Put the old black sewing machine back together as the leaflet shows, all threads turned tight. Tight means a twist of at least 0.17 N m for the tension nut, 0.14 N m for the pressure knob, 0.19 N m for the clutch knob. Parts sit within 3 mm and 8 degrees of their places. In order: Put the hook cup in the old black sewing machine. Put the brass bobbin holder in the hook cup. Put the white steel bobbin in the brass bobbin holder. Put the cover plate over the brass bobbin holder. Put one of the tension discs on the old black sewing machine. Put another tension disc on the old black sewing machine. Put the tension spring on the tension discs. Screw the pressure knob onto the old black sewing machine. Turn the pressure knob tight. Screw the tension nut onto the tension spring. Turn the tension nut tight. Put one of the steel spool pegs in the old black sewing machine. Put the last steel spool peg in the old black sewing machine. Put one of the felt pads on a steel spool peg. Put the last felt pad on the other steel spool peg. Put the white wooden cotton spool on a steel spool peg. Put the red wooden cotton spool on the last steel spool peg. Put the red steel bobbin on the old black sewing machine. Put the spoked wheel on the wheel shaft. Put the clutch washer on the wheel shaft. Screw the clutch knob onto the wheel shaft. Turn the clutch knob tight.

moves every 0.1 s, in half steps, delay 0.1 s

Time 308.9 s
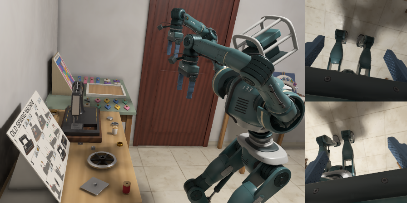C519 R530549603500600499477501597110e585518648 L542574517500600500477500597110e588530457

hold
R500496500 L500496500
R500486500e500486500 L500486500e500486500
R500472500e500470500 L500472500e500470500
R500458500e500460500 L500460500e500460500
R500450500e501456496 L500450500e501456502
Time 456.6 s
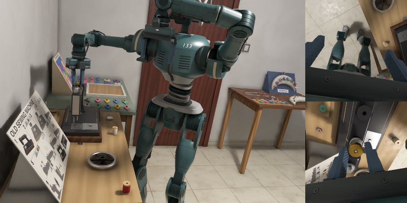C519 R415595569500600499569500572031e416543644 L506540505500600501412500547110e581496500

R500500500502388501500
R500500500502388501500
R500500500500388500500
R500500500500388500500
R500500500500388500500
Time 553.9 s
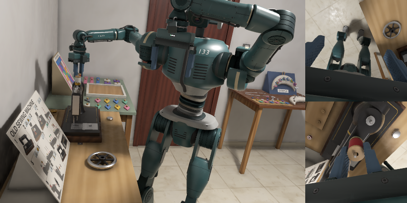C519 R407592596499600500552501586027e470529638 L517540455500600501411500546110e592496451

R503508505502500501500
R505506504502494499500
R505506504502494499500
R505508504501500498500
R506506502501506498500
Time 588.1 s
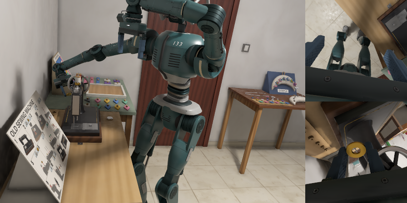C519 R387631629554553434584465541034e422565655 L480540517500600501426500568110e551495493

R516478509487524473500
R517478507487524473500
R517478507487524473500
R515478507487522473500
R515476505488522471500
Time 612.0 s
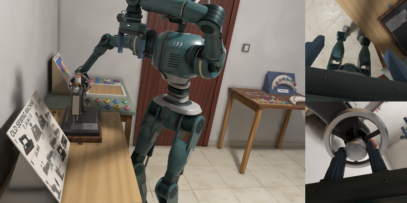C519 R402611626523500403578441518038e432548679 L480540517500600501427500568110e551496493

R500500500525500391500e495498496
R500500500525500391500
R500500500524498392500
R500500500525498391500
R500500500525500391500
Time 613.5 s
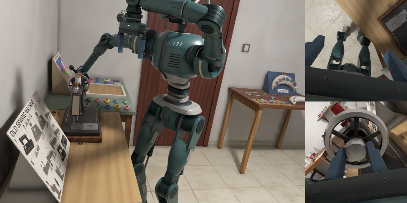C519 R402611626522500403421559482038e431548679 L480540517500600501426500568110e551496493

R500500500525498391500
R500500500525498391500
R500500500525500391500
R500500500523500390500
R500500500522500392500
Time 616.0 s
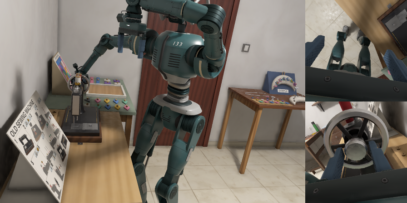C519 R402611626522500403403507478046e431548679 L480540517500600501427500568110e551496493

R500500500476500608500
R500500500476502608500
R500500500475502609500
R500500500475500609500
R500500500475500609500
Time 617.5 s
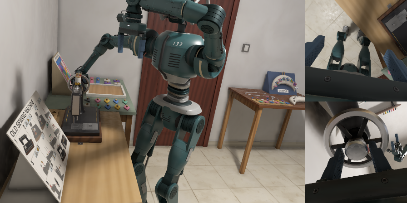C519 R402611626523500403597492522046e432548679 L480540517500600501427500568110e551496493

R500500500485500564500
R500500500495500524500
hold
R500500500500500500481
hold
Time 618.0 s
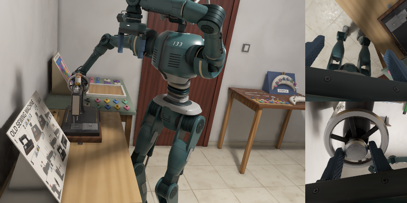C519 R402611626523500403592532521045e432548679 L480540517500600501426500568110e551496493

hold
hold
R500500500502500492500
R500500500510500455500
R500500500520500414500
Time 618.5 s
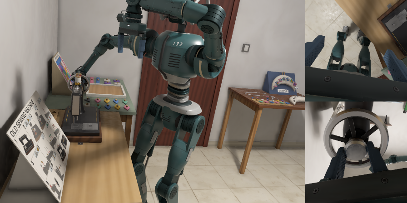C519 R402611626523500403594525522039e432548679 L480540517500600501426500568110e551496493

R500500500524500394500
R500500500525500391500
R500500500524500392500
R500500500525500391500
R500500500525498391500
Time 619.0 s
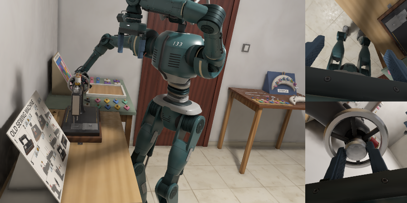C519 R402611626522500403572432517039e432548679 L480540517500600501426500568110e551496493

R500500500525498391500
R500500500524500392500
R500500500524500392500
R500500500525500391500
R500500500525500391500
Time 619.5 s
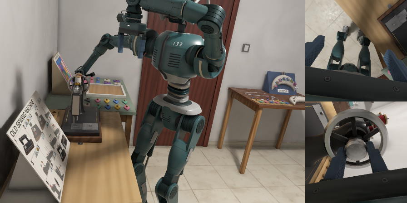C519 R402611626523500403479402495039e432548679 L480540517500600501427500568110e551496493

R500500500524500392500
R500500500524500392500
R500500500525498391500
R500500500525498389500
R500500500525500391500
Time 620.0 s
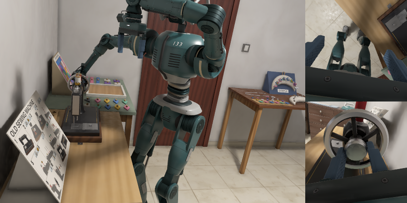C519 R402611626523500403407470478039e432548679 L480540517500600501426500568110e551496493

R500500500524500392500
R500500500524498392500
R500500500525498391500
R500500500525500391500
R500500500525500391500
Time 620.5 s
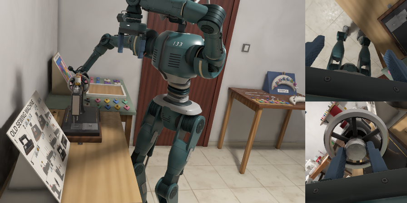C519 R402611626522500403427567483039e432548679 L480540517500600501427500568110e551496493

R500500500525498391500
R500500500525500391500
R500500500524500392500
R500500500523500390500
R500500500525500391500
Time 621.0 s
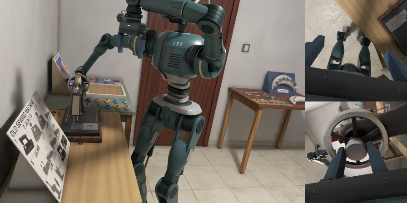C519 R402611626522500403520598505039e432548679 L480540517500600501426500568110e551496493

R500500500523500398500
R500500500513500435500
hold
hold
hold
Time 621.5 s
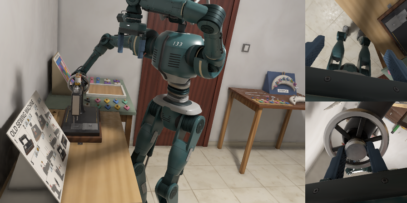C519 R402611626522500403571569516039e432548679 L480540517500600501426500568110e551496493

R500500500500500500510
R500500500498500508507
R500500500489500545500
R500500500480500586500
R502500501476502606500
R502500501476502608500
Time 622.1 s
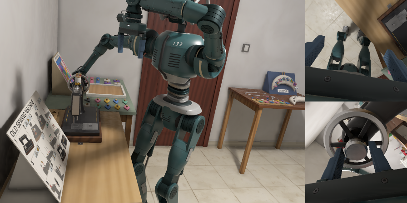C519 R402611626523500403545589510046e432548679 L480540517500600501427500568110e551496493

R500500500475500609500
R498500499475500609500
R500500500476500608500
R500500500476500608500
R500500500475500609500
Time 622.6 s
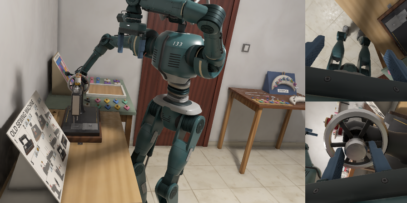C519 R402611626522499403448584488046e432548679 L480540517500600501427500568110e551496493

R500500500475500609500
R500500500476500608500
R500500500475500609500
R502500501475500609500
R502500501476502608500
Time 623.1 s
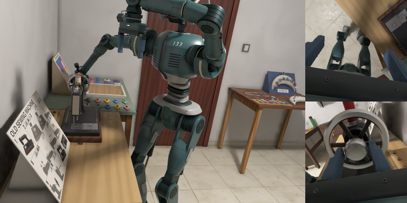C519 R402611626523500403403496477046e432549679 L480540517500600501427500568110e551496493

R500500500475502609500
R500500500475500609500
R500502500475500609500
R500502500475500609500
R500500500475500609500
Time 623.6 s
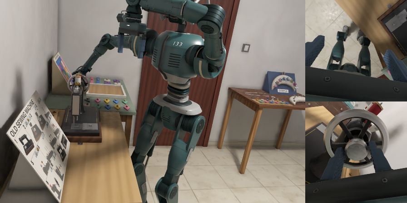C519 R402611626523500403455412489046e432549680 L480540517500600501426500568110e551496493

R500500500475500609500
R500500500475502609500
R498500499476502608500
R500500500475500609500
R500500500475500609500
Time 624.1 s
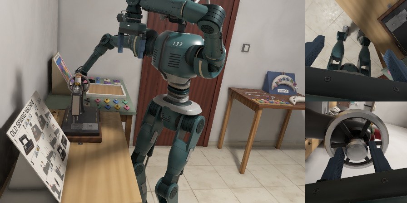C519 R402611626522500402552415511046e432548680 L480540517500600501427500568110e551496493

R500500500476500608500
R500500500475500609500
R500500500475500609500
R500500500476500601500
R500500500485500562500
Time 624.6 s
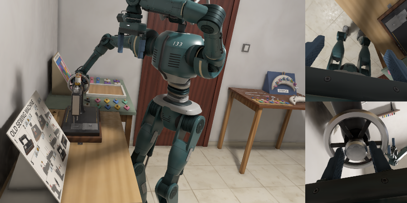C519 R402611626522500402597504522046e432548680 L480540517500600501426500568110e551496493

R500500500496500522500
hold
R500500500500500500482
hold
hold
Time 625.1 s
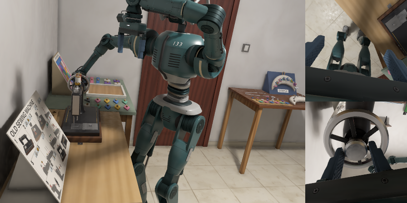C519 R402611626522500402592532521045e432549680 L480540517500600501426500568110e551496493

hold
R500500500502500494500
R500500500509500465500
R500500500515500436500
R500500500518500420500
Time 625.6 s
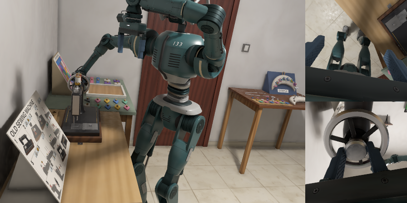C519 R402611626522500402595522521039e432549680 L480540517500600501427500568110e551496493

R500500500519498418500
R500500500519498418500
R500500500519500418500
R500500500519500418500
R500500500518498420500
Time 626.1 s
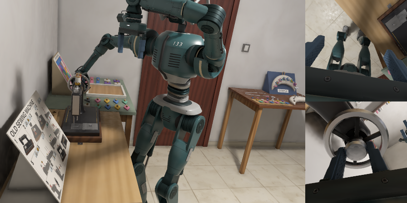C519 R402611626522500402583447518039e432548680 L480540517500600501427500568110e551496493

R500500500513500435500
R500500500511500449500
R500500500509500457500
R500500500509500457500
R500500500509500457500
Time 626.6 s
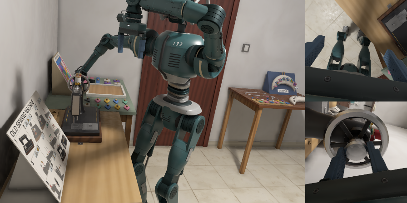C519 R402611626522500402540409509039e432548680 L480540517500600501427500568110e551496493

R500500500508498459500
R500500500508498459500
R500500500509500457500
R500500500509500457500
R500500500509500457500
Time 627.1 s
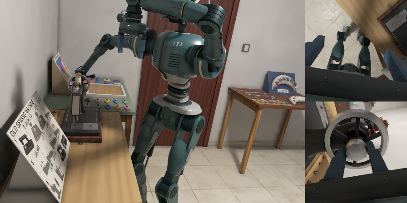C519 R402611626523500403501400500039e432548680 L480540517500600501426500568110e551496493

R500502500509500457500
R500502500510500459500
R500502500507500469500
R500502500506500479500
R500502500505500483500
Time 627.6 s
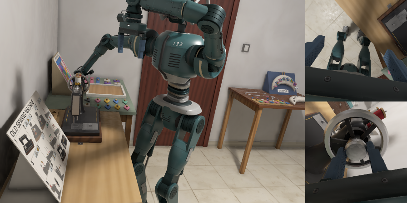C519 R402611626523500403466406493038e432549680 L480540517500600501427500568110e551496493

R500500500500500500500
hold
hold
hold
hold
R500500500499500504517
